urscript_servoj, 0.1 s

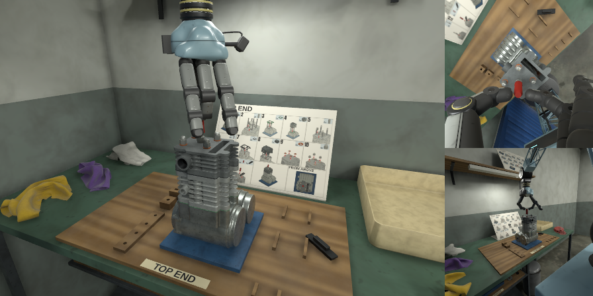R joints 11 12 -2 105 1 63 121, 626 -124 325, 1 1 -100, -70 -71 -1, 22, tips 0 -24 158, 30 111 168, 0 21 160, -30 116 165. Torso joints 456. Base. Camera 204 -407 442, 82 45 -35, 48 -88 -1
servoj([0.1843, 0.2154, -0.0408, 1.8297, 0.0179, 1.0918, 2.1157])
rq_move(219)
set_thumb([0.000, -0.024, 0.158])
set_index([0.030, 0.111, 0.168])
set_middle([0.000, 0.021, 0.160])
set_ring([-0.030, 0.116, 0.165])
set_torso([0.456])
set_base([0.000, 0.000, 0.0000])

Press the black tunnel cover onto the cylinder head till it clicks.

servoj([0.1851, 0.2157, -0.0412, 1.8285, 0.0181, 1.0926, 2.1145])
rq_move(221)
set_thumb([0.000, -0.023, 0.157])
set_index([0.030, 0.123, 0.159])
set_ring([-0.030, 0.124, 0.158])
set_base([0.000, 0.000, 0.0001])
